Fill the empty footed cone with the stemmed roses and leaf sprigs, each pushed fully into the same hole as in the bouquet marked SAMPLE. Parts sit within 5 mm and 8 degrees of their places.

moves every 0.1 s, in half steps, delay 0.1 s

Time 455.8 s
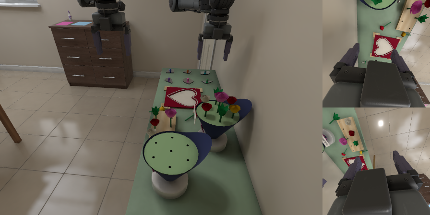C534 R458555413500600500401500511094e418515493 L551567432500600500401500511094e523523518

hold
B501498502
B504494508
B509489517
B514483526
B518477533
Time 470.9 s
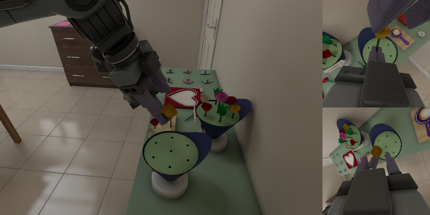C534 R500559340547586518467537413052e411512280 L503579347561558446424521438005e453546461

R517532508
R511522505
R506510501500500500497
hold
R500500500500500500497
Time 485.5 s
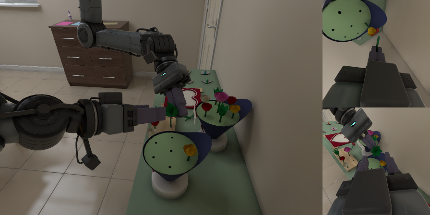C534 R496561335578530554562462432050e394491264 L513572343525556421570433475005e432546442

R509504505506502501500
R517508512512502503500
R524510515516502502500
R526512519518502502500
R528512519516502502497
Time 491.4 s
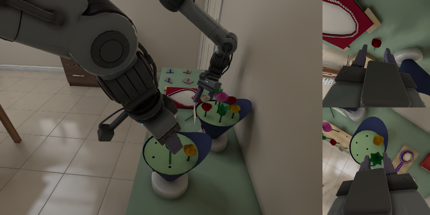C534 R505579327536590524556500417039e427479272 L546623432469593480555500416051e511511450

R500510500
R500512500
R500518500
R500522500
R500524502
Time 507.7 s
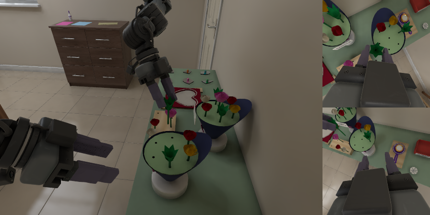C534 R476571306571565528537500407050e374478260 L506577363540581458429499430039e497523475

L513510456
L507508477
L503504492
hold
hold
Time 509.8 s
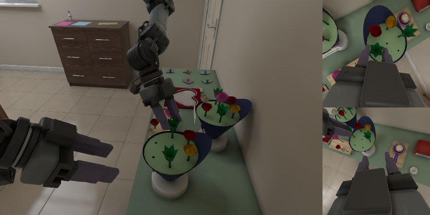C534 R476571306571565528537500407050e374478260 L508589354540582458428499430039e499523464

L500498500
hold
hold
hold
L498494500
L496484502
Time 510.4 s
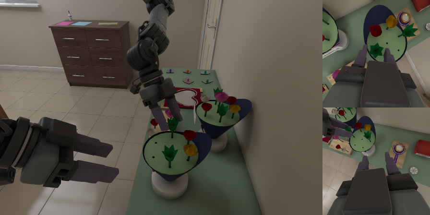C534 R476571306571565528537500407050e374478260 L508589355540582458428499430050e499523464

L493476511
L491472523
L482482540498504500500
L476502557498506500500
L470526574496508500500
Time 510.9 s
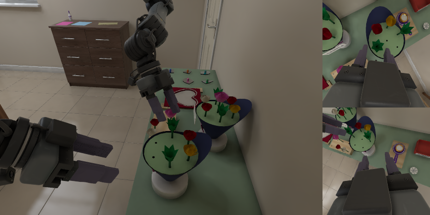C534 R476571306571565528537500407050e374478260 L505583360539581457428499431050e499522470

L469544582494510501503
L470552588494508501500e503462564
L468554586498508500500
L467556584502506502500
L467560584506504503500
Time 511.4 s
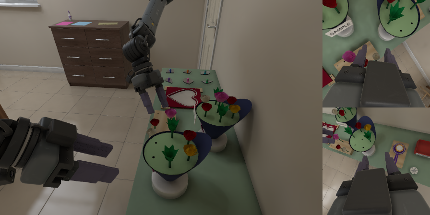C534 R476571307571565528537500407050e373478260 L497595382535580452422496437053e500513488

L472558576508502503500
L479552561506500501500
L486538538504498502500
L492526521
L497512508e502500496
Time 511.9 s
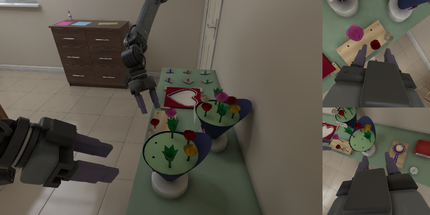C534 R476571307571565528537500407050e374478260 L490609400533584456422498438053e494513496

hold
hold
hold
L504506496
L507516491
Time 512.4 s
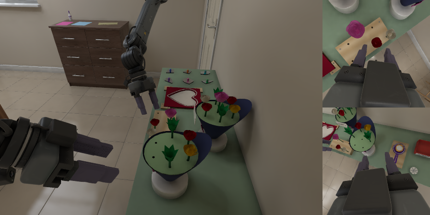C534 R476571306571565528537500407050e374478260 L490611401533584456422498438053e494513495

L510526485
L514536480502500500497
L514536480
L512530483
L507520491
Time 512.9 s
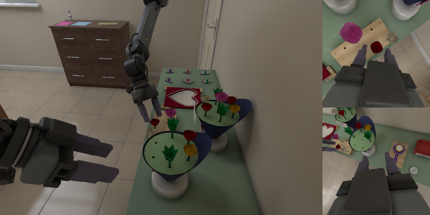C534 R476571306571565528537500407050e374478260 L493618397533584457422498438053e494517490

L506510495500500500497
L502504498
L500500500500502500497
hold
L500500500500500500497
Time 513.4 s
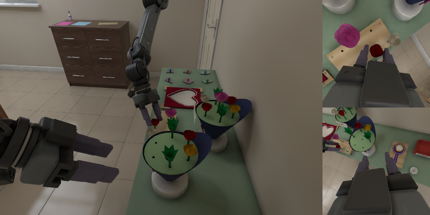C534 R476571306571565528537500407050e374478260 L494621396533584457422498438044e494519488

hold
L500500500500500500497
hold
L500500500500500500497
hold
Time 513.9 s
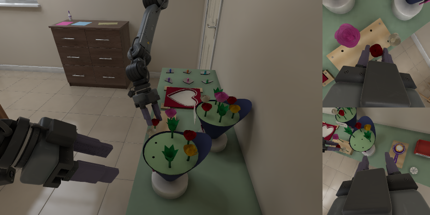C534 R476571307571565528537500407050e374478260 L494621396533584457422498438038e494519488

hold
L500494500
L500484500498500500497
L502472500
L502458500e512480513
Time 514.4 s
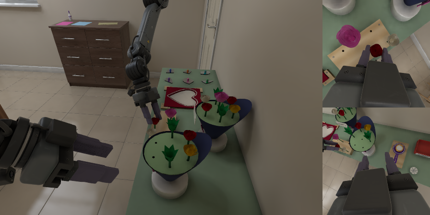C534 R476571306571565528537500407050e374478260 L494619396532584456422498438036e494518489

L502442498e516474516
L503428494e514470520
L504416485e514470519
L503410477500500498500e516470512
L504410463500502498500e518478500
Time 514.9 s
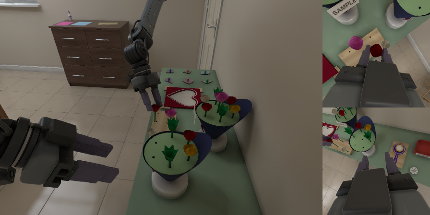C534 R476571307571565528537500407050e374478260 L494599393533584456422498438036e498511494

L504416451500506498500e520486486
L505424435500508498500e522502465
L505436421500508498500e522518445
L504452411500506498500e518532426
L501464405500506498500e512538410
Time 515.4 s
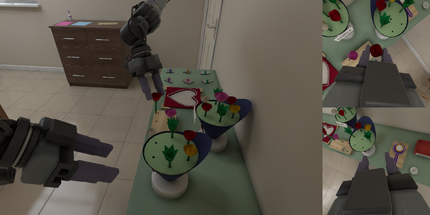C534 R476571307571565528537500407050e374478260 L496579377532583453418500443036e503509487

L499478401500504498500e503542401
L499490400500502498500e496540398
L497504400500502500500e493534400
L495514402500502500500e491524404
L492524414e492514416
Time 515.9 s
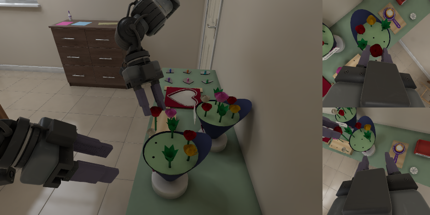C534 R476571306571565528537500407050e374478260 L496575349532582452416500445036e504519460

L492528430e492506434
L495524454e495502456
L497516476
L501510492
hold
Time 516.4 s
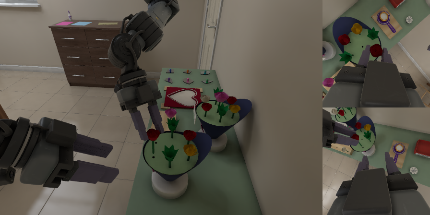C534 R476571306571565528537500407050e374478260 L494581335532582452416501445036e502521444

hold
hold
L500502500
L500504500
L500508500
L500512500
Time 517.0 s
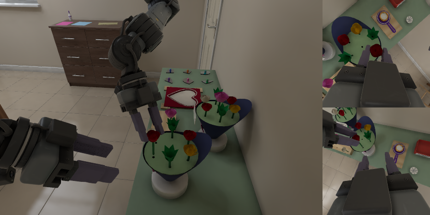C534 R476571306571565528537500407050e374478260 L494582335532582452416501446036e502521444

L500518502
L498522502
L500526500
L500528500
L498526500
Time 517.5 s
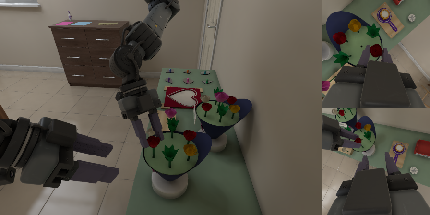C534 R476571306571565528537500407050e374478260 L494588335532582452416501445036e502521444

L500522500
L500514500
L500508500500500500511
L500502500
L500500502
hold
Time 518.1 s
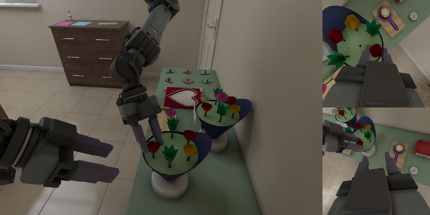C534 R476571306571565528537500407050e374478260 L494592335532582452416501445036e502521443

hold
hold
hold
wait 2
L498492500
L496484502e504494502
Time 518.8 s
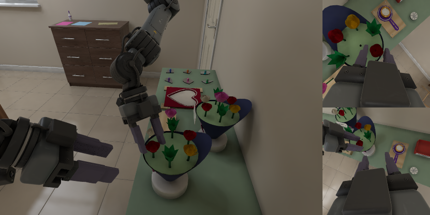C534 R476571307571565528537500407050e374478260 L494592335532582452416501445047e502521443

L493472513
L491462523500500502500
L483466544501500508500
L477476565501502512505
L478494585502502516500e499498581
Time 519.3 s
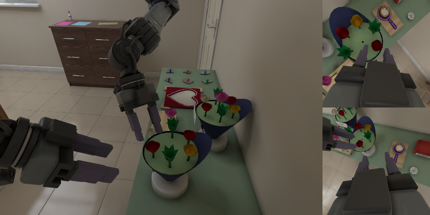C534 R476571306571565528537500407050e374478260 L492584341529583452416498445047e502522449

L481508599502502520511e503486594
L490518604500504520500e504476602
L498524605500506516505e500466607
L510528604499506510500e494460605
L518530601498506504500e487456600
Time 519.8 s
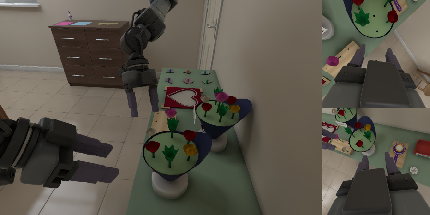C534 R476571307571565528537500407050e373478260 L488586367514587452416485448063e502517476

L527532598498506496500e482454593
L535534595497508490500
L545536590498508484500
L550536585497508478500
L549536575495508476500
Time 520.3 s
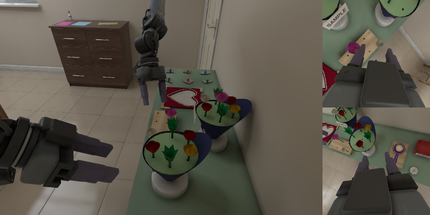C534 R476571307571565528537500407050e374478260 L496595394515585450412489454063e497505500

L545536561497508478500
L535528538498506484500
L522518520499502490500
L511508509
L502502504500500498500
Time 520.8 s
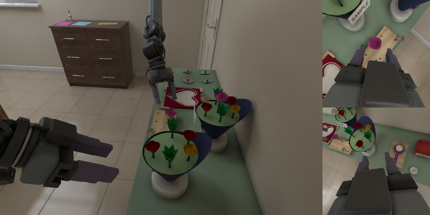C534 R476571306571565528537500407050e374478260 L506603408526581447408503460063e493501507

hold
hold
L501506494
L505516487
L508526481
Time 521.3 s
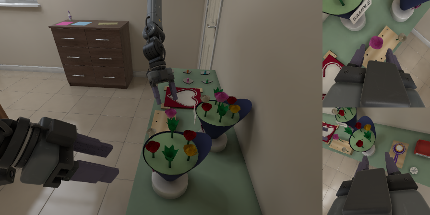C534 R476571307571565528537500407050e374478260 L507604408527580447408504460063e493502507

L509534477498500500497e509526471
L511534477
L510530481
L505520487
L501510494500500500497
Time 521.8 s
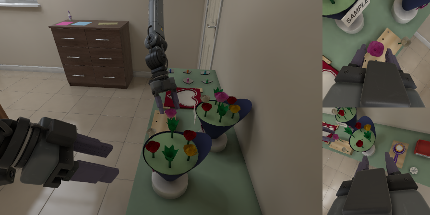C534 R476571306571565528537500407050e374478260 L509612403527580446408503460060e494509500

hold
L502502502500500500497
hold
L500500500502500500497
hold
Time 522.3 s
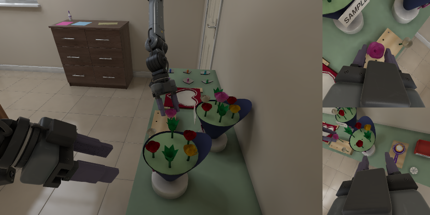C534 R476571306571565528537500407050e374478260 L510614402527580446408503460054e494510499

L500498498500500500497
L500500500
L500500500500500500497
hold
L500494500
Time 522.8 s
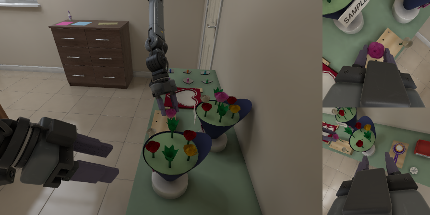C534 R476571306571565528537500407050e374478260 L510614402527580446408504460048e494510499

L500486500
L498472502
L498458502
L500444500
L500430496
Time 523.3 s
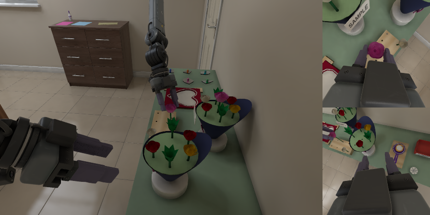C534 R476571306571565528537500407050e374478260 L509606402527580446408504460048e494506502

L500420486500502500500
L501416476502502498500
L504414463502502496500
L503416455502504498500e526480485
L504418445504504498500
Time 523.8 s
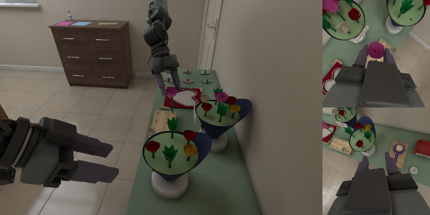C534 R476571306571565528537500407050e374478260 L510584396527580447408506461048e497498505

L505422435504502496500
L504428429502502498500
L501434425502502500500
L503440421
L501446417e545508398
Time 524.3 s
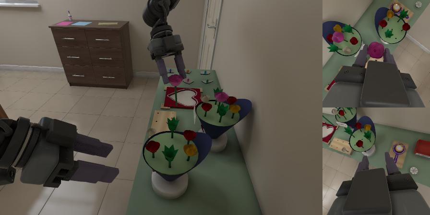C534 R476571307571565528537500407050e373478260 L511563377528581448407509464048e507499492

L496456414500498504500
L494468410
L490490409500498504500
L488512413499498506500
L488538427499498508500
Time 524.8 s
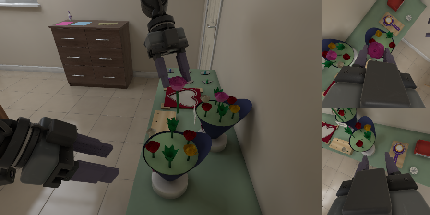C534 R476571306571565528537500407050e374478260 L509555353526581448408506462048e516502463

L487560443499496506500e485528457
L489570461497496506500e484526480
L494570479e483524496
L497554492498498502500
L500532498
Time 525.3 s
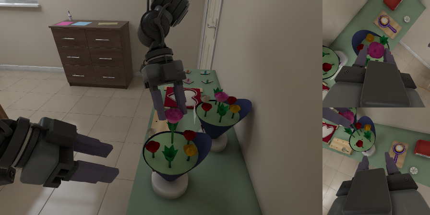C534 R476571307571565528537500407050e374478260 L507572341523582448409500460048e512509452

L500516502
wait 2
L500500500
hold
L500502500
L500504500
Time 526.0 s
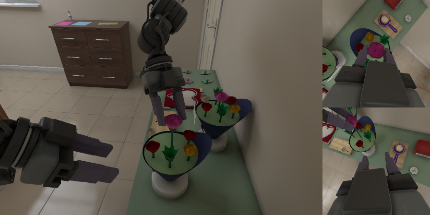C534 R476571306571565528537500407050e374478260 L507574341523582447409500459048e511511453

L498510500
L498514500
L498518500
L500522500
L500526500
